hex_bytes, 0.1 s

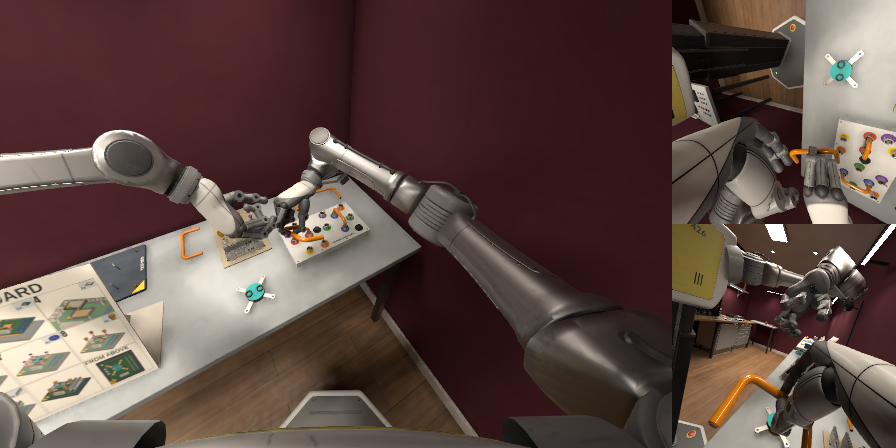R -119 464 389, -11 84 -54, -75 -42 -51, 0, tips 18 41 122, 19 62 123, 7 49 68, -12 47 60. L -158 350 362, 58 44 68, -34 -63 70, 30, tips 15 -28 134, 25 -74 135, 7 -73 136, -11 -43 71. Base. Camera 1456, 0 73 68, 100 0 0

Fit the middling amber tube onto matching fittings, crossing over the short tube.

800800800800800800FFF8008008008008008008008008008008008007F678E80382B7A68CCB63800800800800800800800800800800800800800800800
